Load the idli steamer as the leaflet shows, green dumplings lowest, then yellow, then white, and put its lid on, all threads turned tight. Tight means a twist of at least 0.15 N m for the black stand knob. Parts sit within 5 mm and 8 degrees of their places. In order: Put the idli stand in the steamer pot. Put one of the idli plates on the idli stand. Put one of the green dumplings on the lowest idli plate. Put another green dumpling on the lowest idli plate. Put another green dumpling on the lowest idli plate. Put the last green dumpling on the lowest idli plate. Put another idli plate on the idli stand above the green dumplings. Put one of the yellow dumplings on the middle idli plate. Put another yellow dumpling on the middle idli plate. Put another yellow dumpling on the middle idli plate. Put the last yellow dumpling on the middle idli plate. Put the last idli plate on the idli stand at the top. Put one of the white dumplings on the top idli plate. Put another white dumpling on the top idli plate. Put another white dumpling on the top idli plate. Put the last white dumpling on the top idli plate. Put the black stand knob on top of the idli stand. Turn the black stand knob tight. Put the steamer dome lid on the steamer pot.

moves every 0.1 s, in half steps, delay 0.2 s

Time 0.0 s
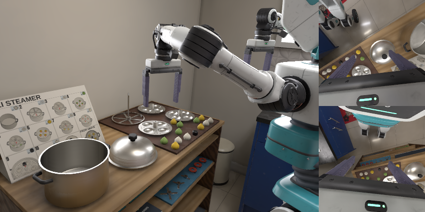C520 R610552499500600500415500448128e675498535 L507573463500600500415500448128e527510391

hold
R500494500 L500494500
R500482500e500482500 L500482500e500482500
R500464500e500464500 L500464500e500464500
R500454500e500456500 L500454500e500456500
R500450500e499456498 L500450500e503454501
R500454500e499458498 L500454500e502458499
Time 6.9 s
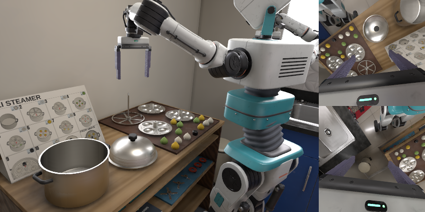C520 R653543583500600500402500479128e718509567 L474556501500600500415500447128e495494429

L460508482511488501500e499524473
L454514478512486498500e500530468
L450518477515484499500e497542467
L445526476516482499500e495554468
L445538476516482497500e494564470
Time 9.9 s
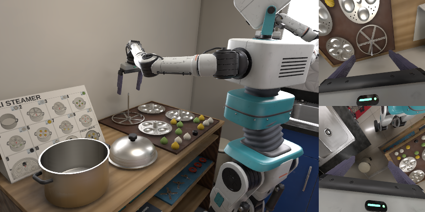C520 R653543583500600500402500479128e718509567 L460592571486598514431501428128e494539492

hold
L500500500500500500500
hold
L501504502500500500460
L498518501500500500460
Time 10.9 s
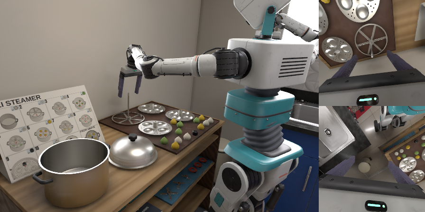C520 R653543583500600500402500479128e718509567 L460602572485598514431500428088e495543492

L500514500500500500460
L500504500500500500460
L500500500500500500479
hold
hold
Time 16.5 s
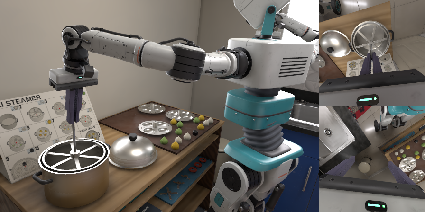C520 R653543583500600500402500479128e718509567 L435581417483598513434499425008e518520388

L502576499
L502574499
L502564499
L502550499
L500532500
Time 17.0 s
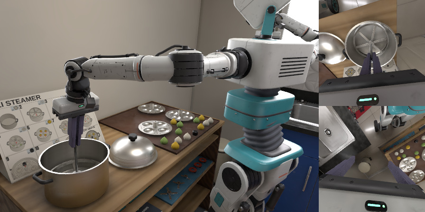C520 R653543583500600500402500479128e718509567 L435600417484598513434499425008e518523388

L500520500
L500508500
hold
hold
L500502500500500500538
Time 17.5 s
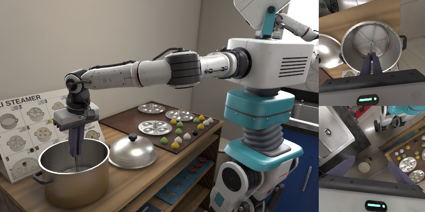C520 R653543583500600500402500479128e718509567 L435606417484598514434500425008e517524388

hold
hold
hold
hold
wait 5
L500488500
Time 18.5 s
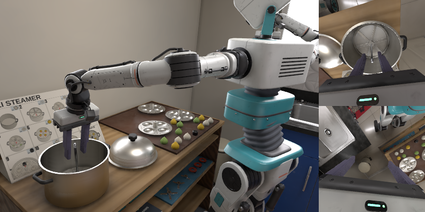C520 R653543583500600500402500479128e718509567 L435606417484598514434500425046e517524388

L500466500e509502495
L503438503
L508412512
L520406533498502501500
L537418559497504499500
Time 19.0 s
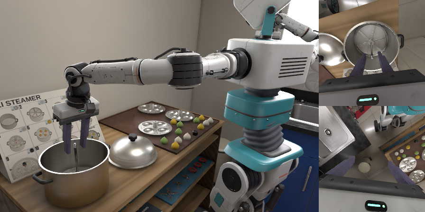C520 R653543583500600500402500479128e718510567 L436596418484598514434500425046e519523387

L552440584499504496500
L559464598499504496500
L564486607499504496500
L567502608499504496500e477506514
L567512608499506496500
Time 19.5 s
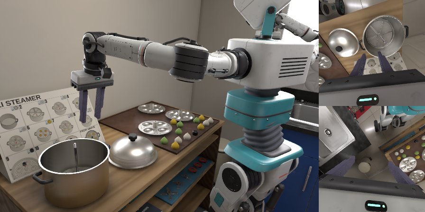C520 R653543583500600500402500479128e718510567 L448578438485598512432499427046e519518388

L567518608499506496500
L566522606499506496500
L566524606501506496500
L566526606499506496500
L566526606499506496500
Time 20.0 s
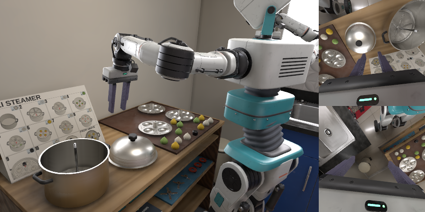C520 R653543583500600500402500479128e718509567 L466582468488599510428499430046e508521396

L565524605499506496500
L565524605498506494500
L565524605496508495500
L563524605497508497500
L563524605499506496500e463536620
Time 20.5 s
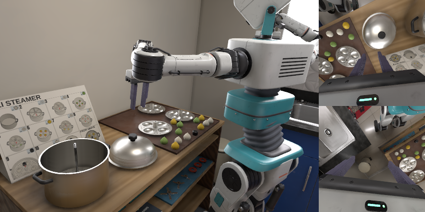C520 R653543583500600500402500479128e718509567 L485590497492599508424499435046e490530421

L565524605499506496500e475530625
L565522605497506499500
L565524605497506499500
L566524606499506496500
L565524605499506496500
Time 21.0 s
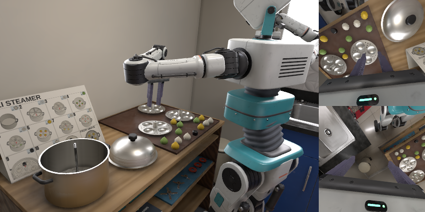C520 R653543583500600500402500479128e718509567 L502596527495600504421499439046e484540456

L565524605499508498500
L565526605499506498500e543514614
L565528605499506498500e550504608
L563528605499506498500e560506602
L563530605499504498500
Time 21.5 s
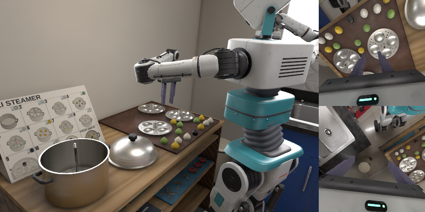C520 R653543583500600500402500479128e718510567 L520603556498600501417499444046e494545489

L563534603499504498500
L559540598
L551544586502504499500
L537544565
L520538540
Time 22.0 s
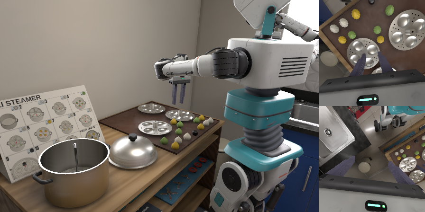C520 R653543583500600500402500479128e718509567 L537613584500600499415499447046e517547515

L508526518
L500512506
hold
hold
hold
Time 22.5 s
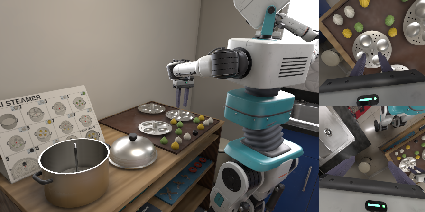C520 R653543583500600500402500479128e718509567 L542620591499600500415499448046e524549518

hold
hold
L500502500
hold
hold
hold
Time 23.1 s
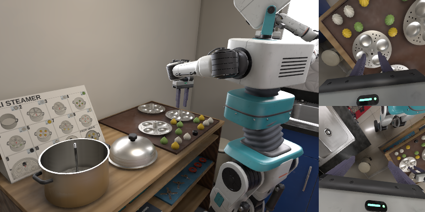C520 R653543583500600500402500479128e718509567 L542620591500600500415500448046e524549518

L498520501
L496542501
L498546501
L501536502
L500522500
hold
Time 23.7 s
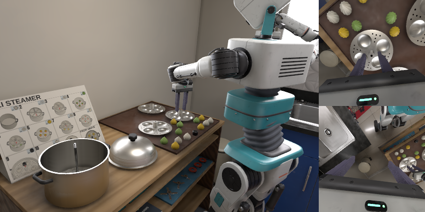C520 R653543583500600500402500479128e718509567 L541628591500600500415500448046e527553518

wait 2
L500500500500500500460
L500500500500500500460
L500500500500500500460
hold
L500500500499500498471
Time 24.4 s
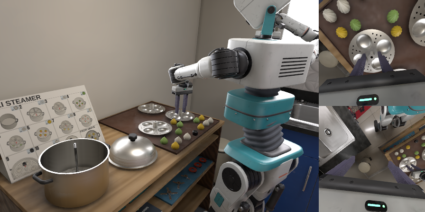C520 R653543583500600500402500479128e718509567 L541630591500600500415500448029e527553518

hold
L500490500500500500500
L500474500
L496448493e473474495
L486424477e452466485
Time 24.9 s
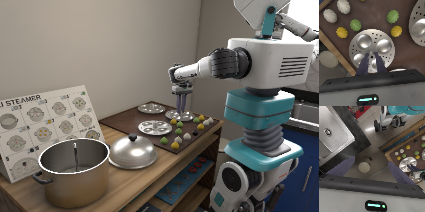C520 R653543583500600500402500479128e718509567 L541628591500600500415500448024e526552518

L471418453e431472464
L456424426e412478441
L443436407e406482424
L437444397498498501500
L436452393
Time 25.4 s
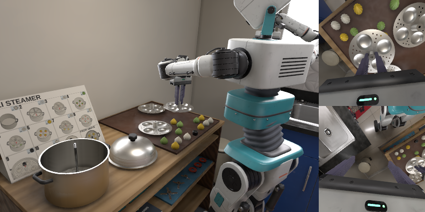C520 R653543583500600500402500479128e718510567 L532607576500600501415500448024e505545505

L436456393
L435462391496500501500
L433466392
L433470390e460480389
L433472390498498501500e468476382
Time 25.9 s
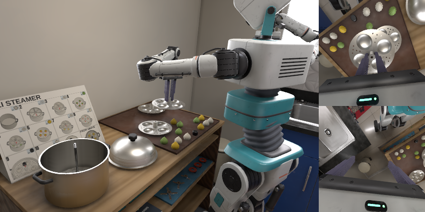C520 R653543583500600500402500479128e718510567 L514596546498600500415499447024e488542477

L433474390499498503500e479478378
L433476390e491476381
L432476388
L432478388498500501500
L432480388497498503500
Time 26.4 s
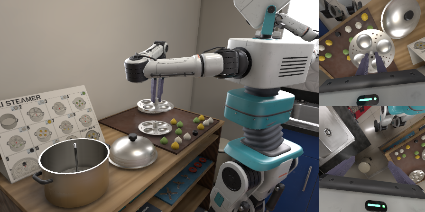C520 R653543583500600500402500479128e718510567 L498590519497600500416498446024e484535443

L433482390
L433482390
L433484390499500503500
L430484389
L433484390499498503500e554478424
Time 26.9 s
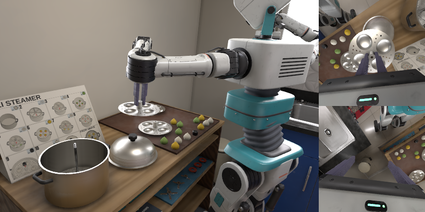C520 R653543583500600500402500479128e718510567 L477584485495600499416496446024e494527412

L433486390499498503500e554484435
L433488390e550486447
L432490388499498503500e545488457
L433490390
L433492390497500503500
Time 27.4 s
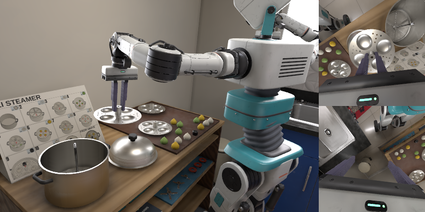C520 R653543583500600500402500479128e718510567 L460581457494600500417495445024e509521395

L433496390
L434502394499500503500
L441510402
L453516425
L470522455
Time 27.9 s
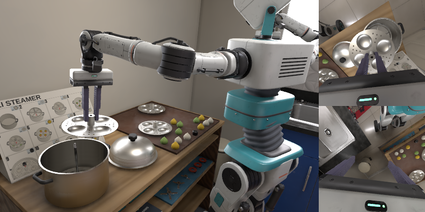C520 R653543583500600500402500479128e718510567 L442580426493600499417494444024e513520392

L485520480
L496510493
hold
hold
hold
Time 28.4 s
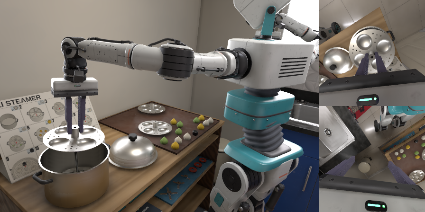C520 R653543583500600500402500479128e718510567 L437585417493600499417493445024e512520392

hold
hold
L501498502
hold
L501498502
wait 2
L502504499501500502500
L501508497
L501504497501498502500
